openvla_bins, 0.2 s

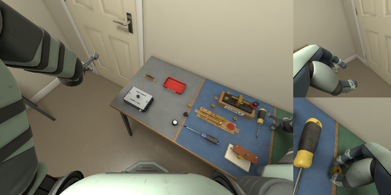R 717 163 732, 1 52 85, 88 -41 24, 12, tips 12 25 105, 20 50 106, 5 50 105, -8 35 48. L -263 -135 574, 19 -1 98, 81 57 -15, 18, tips 13 -18 105, 13 -61 106, 6 -37 62, -9 -34 55. Base. Head 0 58. Camera 746, 0 -53 -85

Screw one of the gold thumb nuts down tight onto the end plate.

127 125 123 128 128 128 0 128 128 128 128 128 128 128 128 128 128 128 128 128 128 128 128 128 128 57 128 128 128 128 128 128 128 128 128 128 128 128 128 128 128 128 128
